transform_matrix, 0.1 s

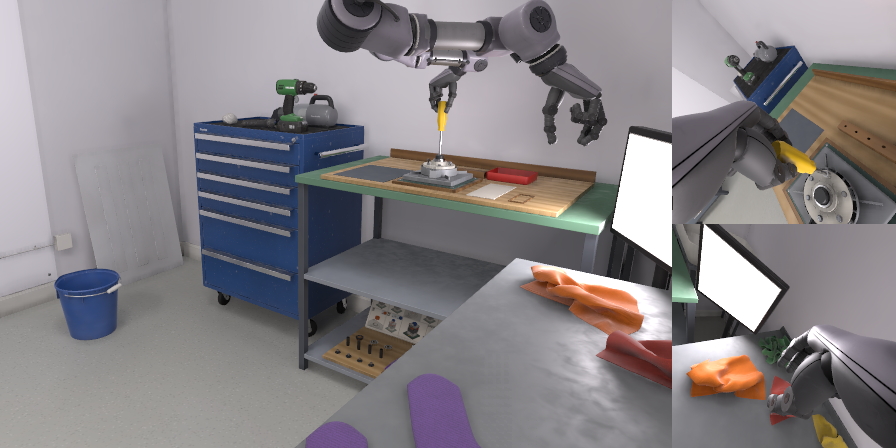R 380 -400 1120, 0 0 -100, 98 -18 0, 41, tips 15 19 124, 23 75 126, 5 75 125, -11 40 66, -27 38 59. L 438 463 1105, -5 -3 -100, 50 -87 1, 20, tips 14 -28 125, 22 -63 125, 5 -62 125, -12 -43 56, -28 -40 50. Base. Camera -206 -1330 1243, 15 95 -29, 99 -15 1
right matrix: 0.176 0.984 -0.002 0.380 0.984 -0.176 -0.002 -0.400 -0.002 -0.002 -1.000 1.120; gripper: 0.041; thumb: 0.015 0.019 0.124; index: 0.023 0.075 0.126; middle: 0.005 0.075 0.125; ring: -0.011 0.040 0.066; little: -0.027 0.038 0.059
left matrix: 0.866 0.497 -0.047 0.438 0.496 -0.868 -0.033 0.463 -0.058 0.006 -0.998 1.105; gripper: 0.020; thumb: 0.014 -0.028 0.125; index: 0.022 -0.063 0.125; middle: 0.005 -0.062 0.125; ring: -0.012 -0.043 0.056; little: -0.028 -0.040 0.050
base: 0.000 0.000 0.000

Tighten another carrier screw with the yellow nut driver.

right matrix: 0.177 0.984 -0.003 0.380 0.984 -0.177 0.000 -0.400 0.000 -0.003 -1.000 1.120; gripper: 0.042; thumb: 0.014 0.018 0.125; middle: 0.005 0.076 0.125; little: -0.027 0.037 0.059
left matrix: 0.867 0.497 -0.047 0.438 0.495 -0.868 -0.038 0.463 -0.060 0.009 -0.998 1.103; gripper: 0.005; thumb: 0.019 -0.065 0.109; index: 0.020 -0.040 0.116; middle: 0.005 -0.048 0.119
